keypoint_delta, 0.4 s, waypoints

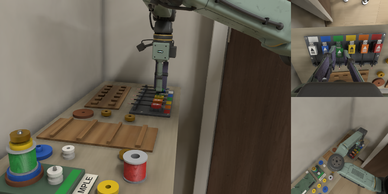R 59 220 827, 0 100 0, -20 0 -98, 20. Base. Camera 276, 1 30 95, 100 -4 0

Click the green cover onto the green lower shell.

R504502502497500491503500509 B500500500
